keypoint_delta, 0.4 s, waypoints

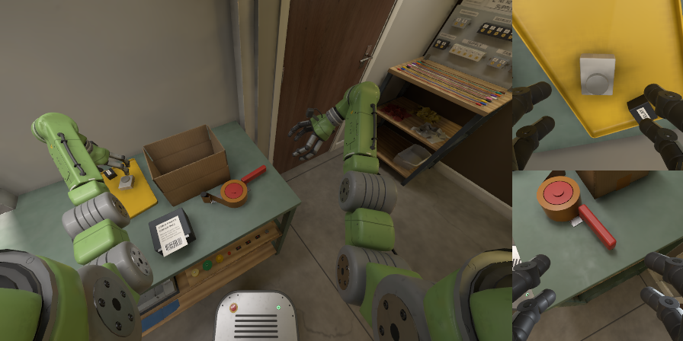R 152 501 507, -64 77 -3, -5 0 100, 85, tips 19 -50 147, 18 50 146, -18 50 146, -18 -50 146. L -568 589 453, -4 98 17, -97 0 -23, 83, tips 19 49 146, 18 -50 146, -18 -50 147, -18 50 147. Base. Head 0 52. Camera 1562, 0 79 61, 100 0 0

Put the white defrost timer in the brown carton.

R499500500501500496500500505t500500500i500500500m500500500r500500500 L497579510513501503488501497t500494500i500510500m500509500r500490500 E499500
